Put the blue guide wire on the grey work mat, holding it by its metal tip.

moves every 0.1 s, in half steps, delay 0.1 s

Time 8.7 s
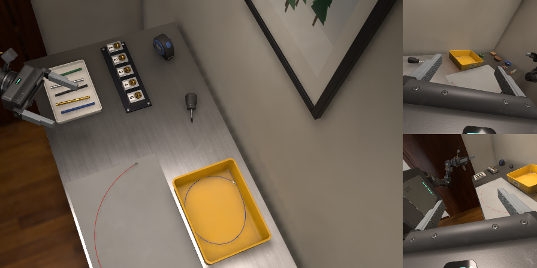C562 R494752242465507593593517534110e500806166 L446751395594507467468487406110e342790394

hold
B500500498
B500500495
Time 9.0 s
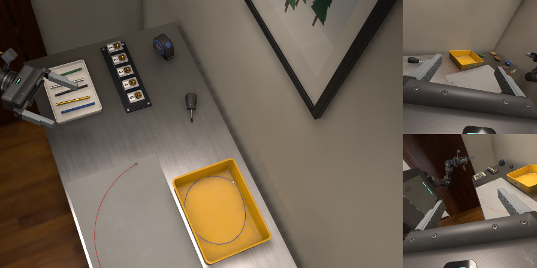C562 R494752242465507593593517534110e499806166 L446751395594507467468487406110e342790394

B500500492
hold
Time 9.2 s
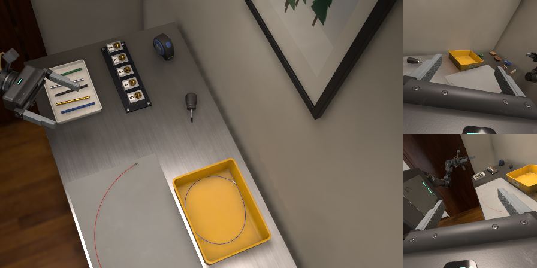C562 R494752241466507594593517533110e499806164 L447751394594507466467487406110e344790395

hold
hold
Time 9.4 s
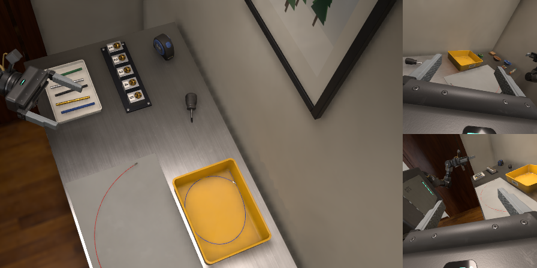C562 R494752240466507594593517532110e498806164 L448751394594507466467488406110e344790395

hold
hold
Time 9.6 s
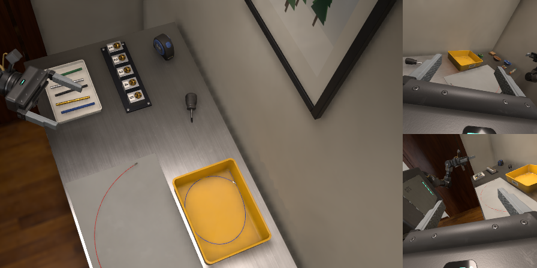C562 R494752240466507594593517532110e498806164 L448751394594507466467487406110e344790395

hold
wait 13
L515504497500498504497
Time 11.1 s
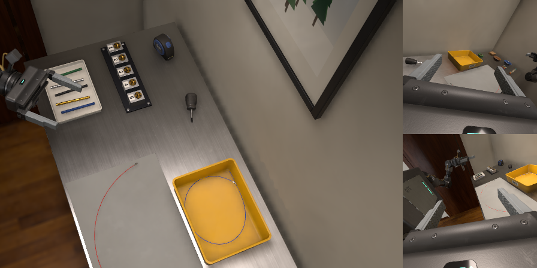C562 R494752240466507594593517532110e498806164 L448751394594507466467487406110e344790395

L536512492502496510489
L564520487503492515500
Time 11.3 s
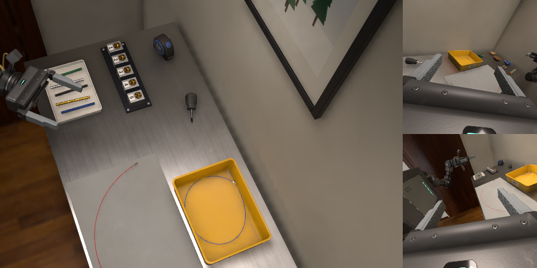C562 R494752240466507594593517532110e498806164 L450752394594509467468487406103e346788396

L586528483502488522490
L606532480504484527500e587462537
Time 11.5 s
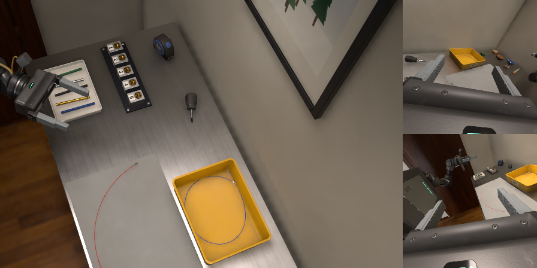C562 R494752240466507594593517532110e498806164 L457754392594515470472486405092e351784400

L620536476505482530490e623466534
L622540475504482531500
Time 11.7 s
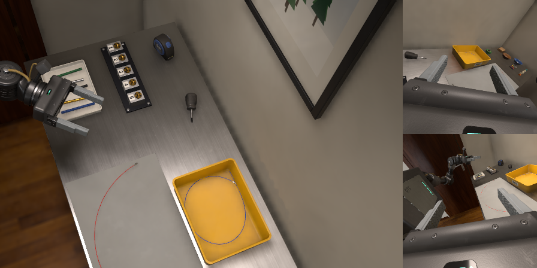C562 R494752240466507594593517532110e498806164 L469758390594525476479485403082e363781403

L623542473504482531491e640448518
L623544473505480532500e628430514
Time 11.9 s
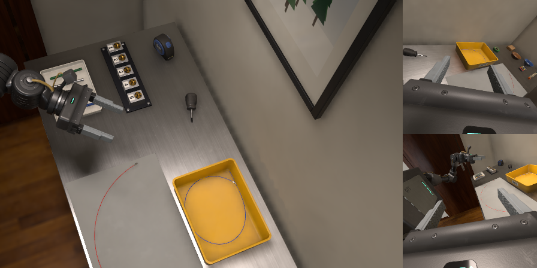C562 R494752240466507594593517532110e498806164 L482762387591536481487484402072e378777405

L620546476505478532492e631424502
L620550476504476531500e634428488
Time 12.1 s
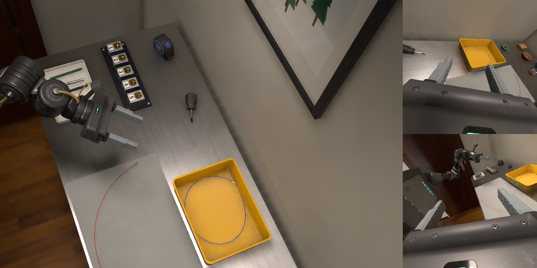C562 R494752241466507594593517532110e498806164 L495767384588547488495485401063e391769405

L620552476505476530492e638428472
L620556476506474531500e637426460
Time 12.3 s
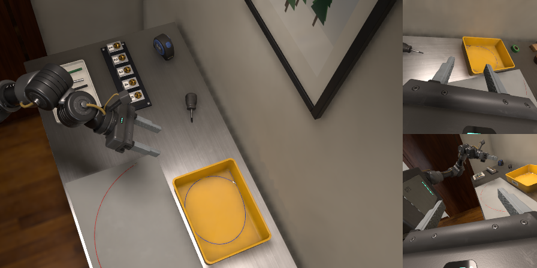C562 R494752240466507594593517532110e498806164 L507772381583556496505485401055e405762403

L617556476506474531493e641434439
L614556477505474530500
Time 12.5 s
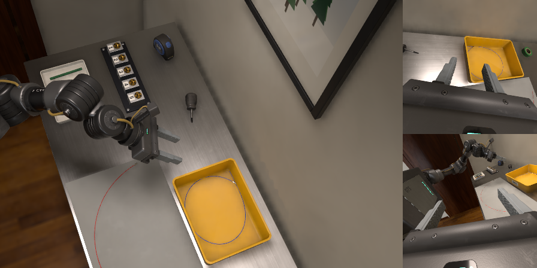C562 R494752241466507594593517532110e498806164 L520779379576565504515489402047e420755397

L611556475505474530495
L604552476504476527500
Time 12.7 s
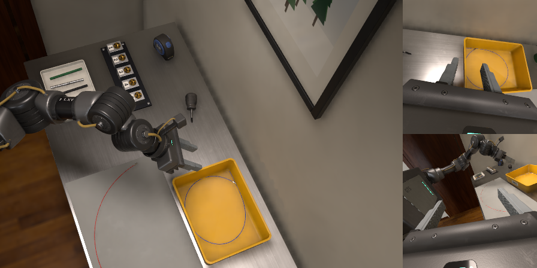C562 R494752240466507594593517532110e498806164 L532784377568573512525492403042e434751387

L588544479504478522500
L562532486505484516500
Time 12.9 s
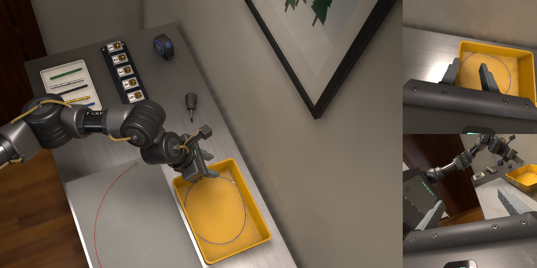C562 R494752240466507594593517532110e498806164 L542790374559579518533496406042e446747374

L539520491503490511500
L518508496
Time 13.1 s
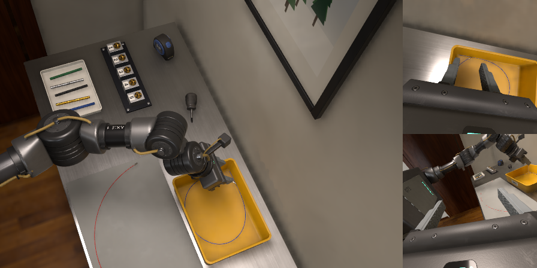C562 R494753240466507594593517532110e498806164 L548793373554581522538500408042e452744366

L505504498500498500497
hold
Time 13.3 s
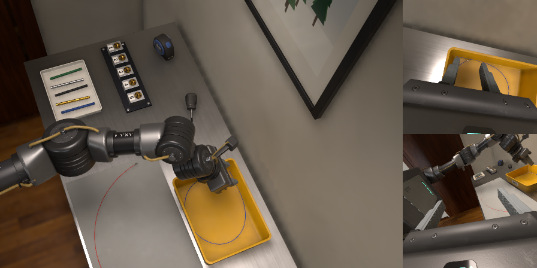C562 R494752240466507594593517532110e498806164 L550793373553582522539500408042e453744364

L500500500
hold
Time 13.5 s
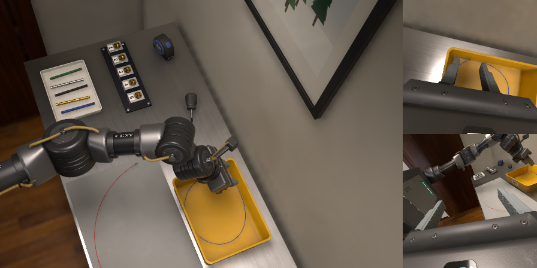C562 R494752240466507594593517532110e498806164 L550794373553582523539500408039e453744364

hold
hold
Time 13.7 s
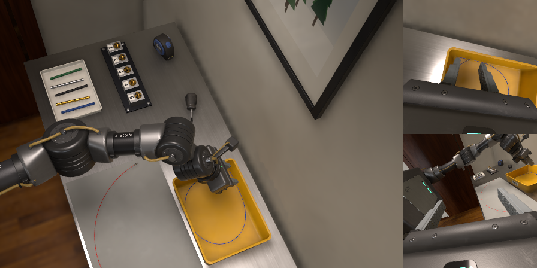C562 R494752240466507594593517532110e498806164 L550794373553582523539500408039e453744364

hold
L504512502497500505500
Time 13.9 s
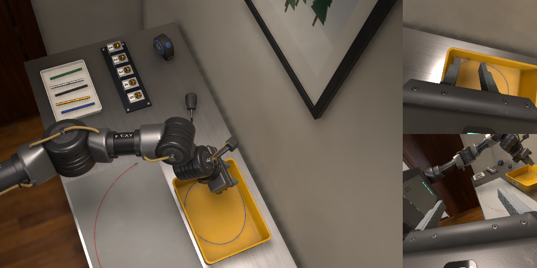C562 R494752240466507594593517532110e498806164 L550794373553582523539500408039e453744364

L504522505497500510500
L505524503496500512500
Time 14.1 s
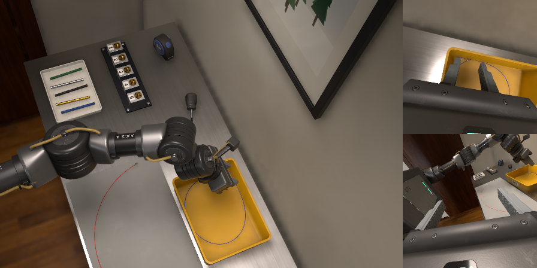C562 R494752240466507594593517532110e498806164 L550796373550584521539500408039e455743361

L505520503495500509500
L512508507e525486445
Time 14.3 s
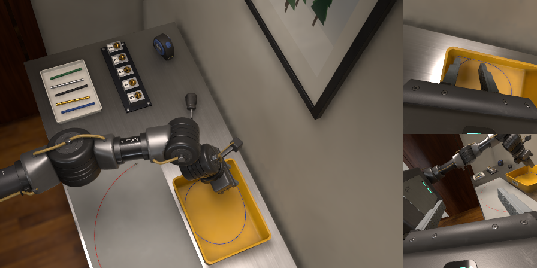C562 R494752240466507594593517532110e498806164 L551798373547586520539500408039e457741355

L522496514501498498500e519490451
L509514509499498506500e515494463
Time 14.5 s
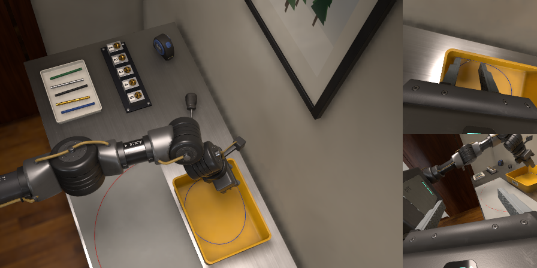C562 R494752240466507594593517532110e498806164 L553798375548586520540500408039e460740350

L495542497496500516500e506514485
L495550497492502519500e498538508
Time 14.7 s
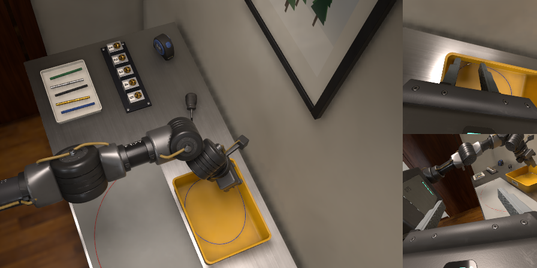C562 R494752240466507594593517532110e498806164 L553802374543589519540500408039e460741348

L502540505494500515500e498546508
L499534506494498511500e500542504
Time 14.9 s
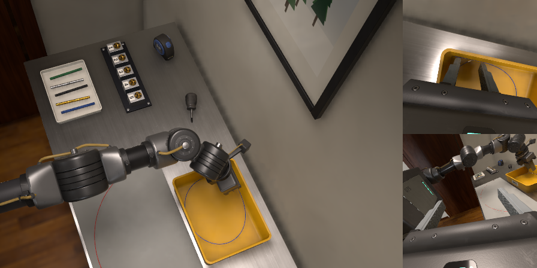C562 R494752240466507594593517532110e498806164 L552806375537592516539500408039e460746349

L501528503497500505500e499538497
L504522502499500502500e500530496
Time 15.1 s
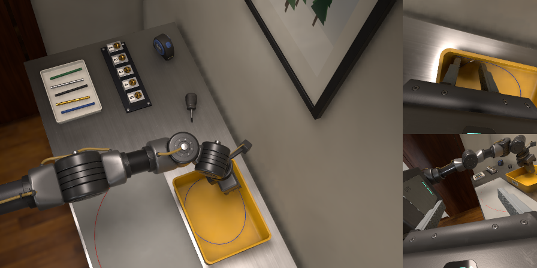C562 R494752240466507594593517532110e498806164 L552810375534593515540500408039e460750349

L502518501e498528499
L502512501
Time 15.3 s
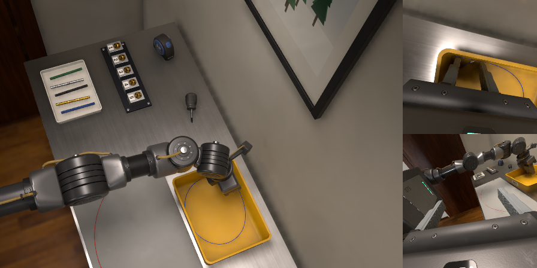C562 R494752240466507594593517532110e498806164 L552812375534593514540500408039e460752349

hold
hold
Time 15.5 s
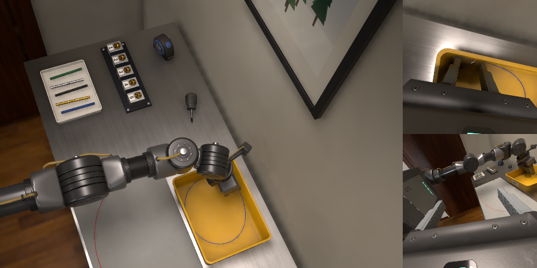C562 R494752240466507594593517532110e498806164 L552812375534593515540500408038e460753349

hold
hold
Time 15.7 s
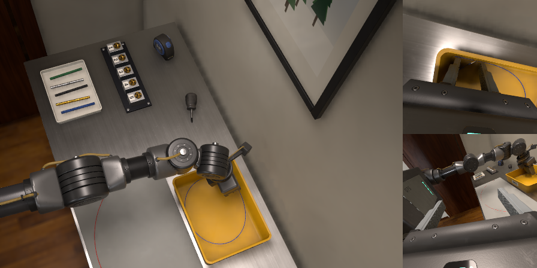C562 R494752240466507594593517532110e498806164 L552812375534593515540500408038e460753349

L500500500
L501498498e500508500
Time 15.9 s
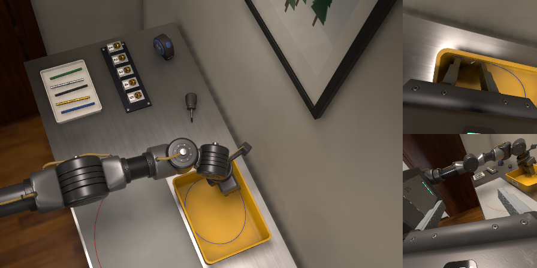C562 R494752240466507594593517532110e498806164 L552812375534593515540500408038e460753349

L503498495e498516499
L503498490499500502500e503514490
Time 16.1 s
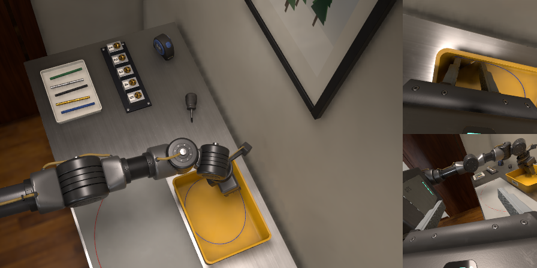C562 R494752240466507594593517532110e498806164 L553812375534593515540500408039e460755349

L504498484e504500488
L503498481498498504500e504494484
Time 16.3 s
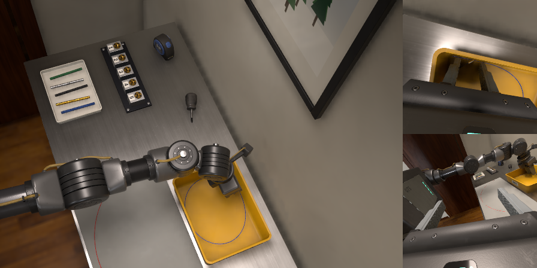C562 R494752240466507594593517532110e498806164 L553812373534593514540500408039e460755347

L501494480499496506500e506494480
Re500500500 L498490478497494505500e507496483
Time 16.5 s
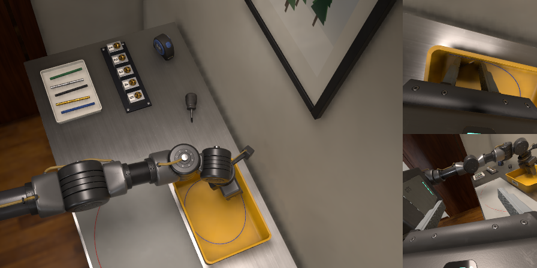C562 R494752240466507594593517532110e499806164 L553811371532594514541500409039e461754345

L494490481497494505500e503498490
L494488486497494505500e501492489
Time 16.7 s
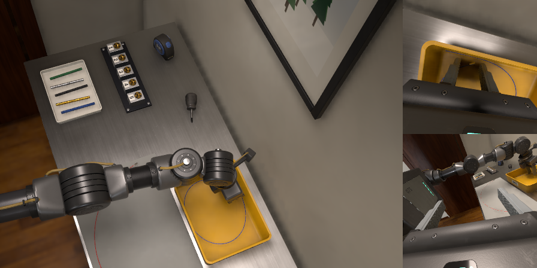C562 R494752240466507594593517532110e498806164 L553810369530594514543500410039e461754344

L494496490
hold
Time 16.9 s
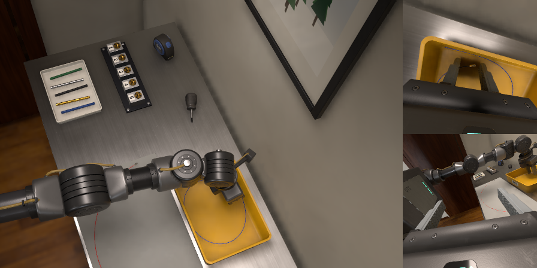C562 R494752240466507594593517532110e498806164 L552809368528595513544500410039e462754343

hold
hold
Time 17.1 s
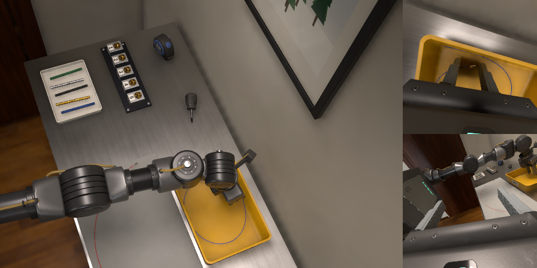C562 R494752240466507594593517532110e498806164 L553809368528595514544500410039e462754343

hold
hold
hold
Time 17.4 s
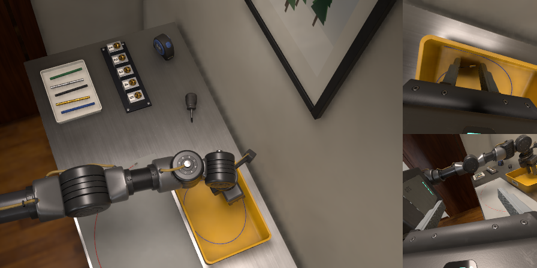C562 R494752240466507594593517532110e498806164 L552809368528595514544500410039e462754343

L500500500500502500493
L500500500500504500482
hold
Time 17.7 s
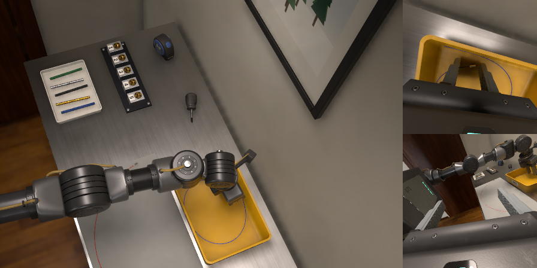C562 R494752240466507594593517532110e498806164 L552809368528595513544500410039e462754343

hold
hold
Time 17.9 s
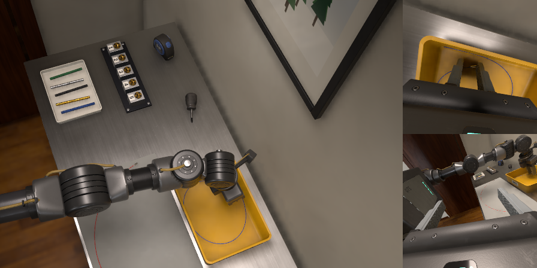C562 R494752240466507594593517532110e498806164 L552809368528595513543500410021e462753343

L500500500500500500489
L500500500500506500500
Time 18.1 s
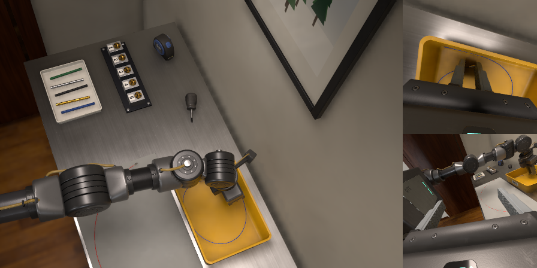C562 R494752240466507594593517532110e498806164 L553809368528595513543500410015e462753343

L500500500500512500490
L499498502500518500500
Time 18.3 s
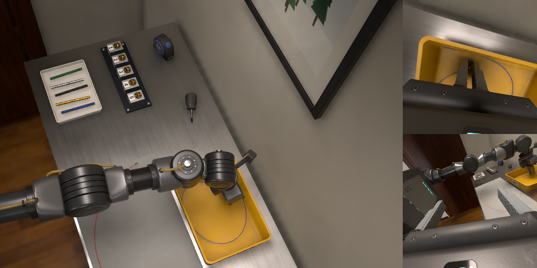C562 R494752240466507594593517532110e498806164 L553810368528595513541500409010e462753343

L498498499500522500500e497510510
L498500499500526500500e494514511
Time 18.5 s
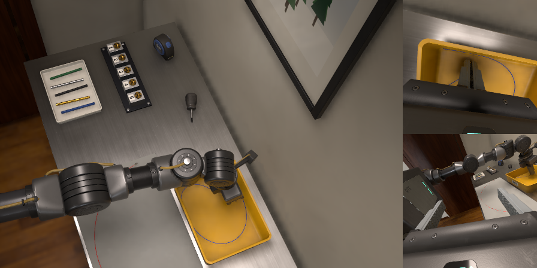C562 R494752240466507594593517532110e498806164 L553809368529595511534500406003e461754345

L498502499500526500500
L499500502500516500500
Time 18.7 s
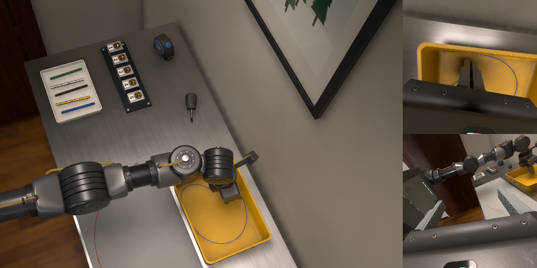C562 R494752240466507594593517532110e498806164 L552810368530595508524500403003e461754346

hold
L500500500
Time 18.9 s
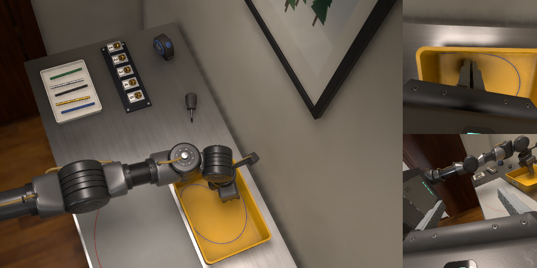C562 R494752240466507594593517532110e498806164 L552809368530595506520500402003e461754346

hold
hold
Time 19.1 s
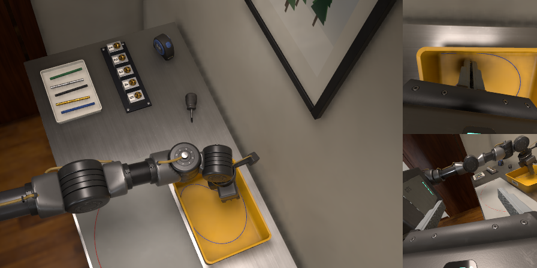C562 R494752240466507594593517532110e498806164 L552810368530595506520500402003e461753346

hold
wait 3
L497484501501500494500
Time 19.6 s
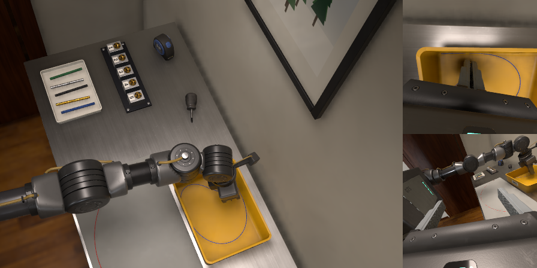C562 R494752240466507594593517532110e498806164 L552809368530595506520500402003e461753346

L496464503503500486500
L490444506503498477500e475568534
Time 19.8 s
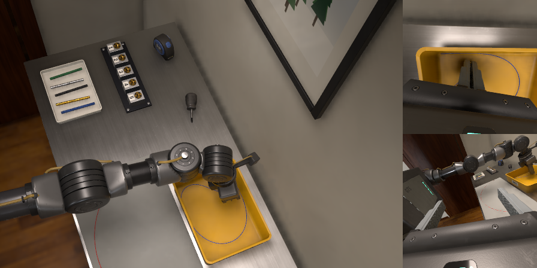C562 R494752240466507594593517532110e498806164 L553807368533594508520501402003e459759349

L486424506505498469500e475568525
L483410507507498465500e480560512
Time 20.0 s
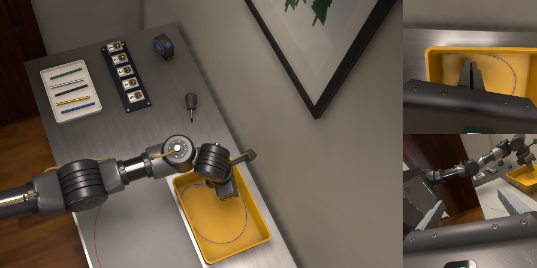C562 R494752240466507594593517532110e498806164 L552801368542590509521501402003e457767351

L484400509507498465500e487546500
L484394514505500469500e495526493
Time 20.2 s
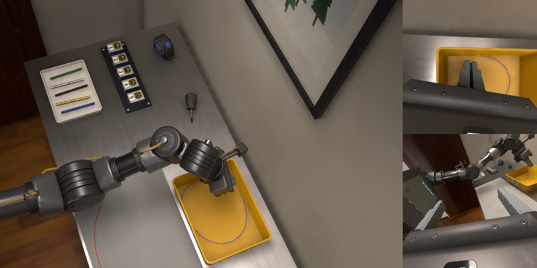C562 R494752240466507594593517532110e498806164 L550791369553584512521501402003e455772352

L484390517504502471500
L485388519505504473500
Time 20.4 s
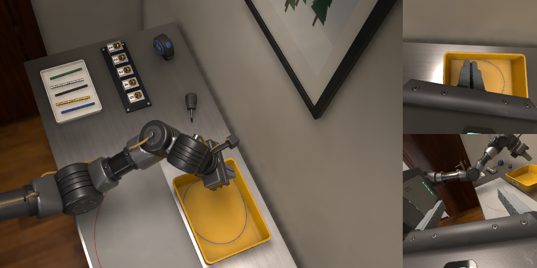C562 R494752240466507594593517532110e498806164 L548780371562577513521500402003e455773350

L484386521504504475500
L484388521505504478500e515464490
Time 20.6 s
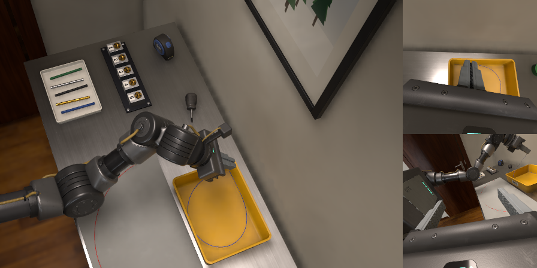C562 R494752240466507594593517532110e498806164 L547771372568572514520500402003e456772350

L485388519504504480500e515460490
L487388520504504480500e514450494
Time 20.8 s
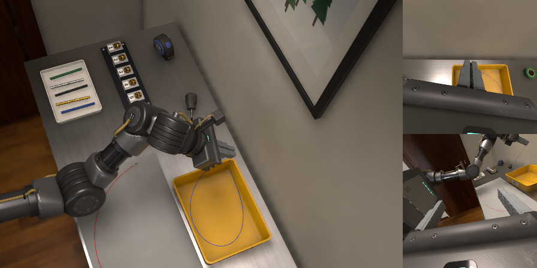C562 R494752240466507594593517532110e498806164 L545756375575564514518500402003e458766349

L486386518504502480500
L486388518504500484500
